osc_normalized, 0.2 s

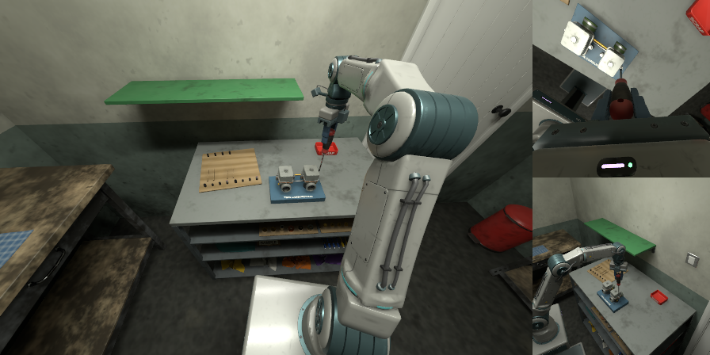R 599 7 295, -4 -4 -100, 78 -63 -1, 31. Camera 4 161 673, 69 9 -72, 13 -99 0

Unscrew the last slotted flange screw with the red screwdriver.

[0.008, -0.003, 0.001, -0.011, 0.000, -0.642, 0.59]
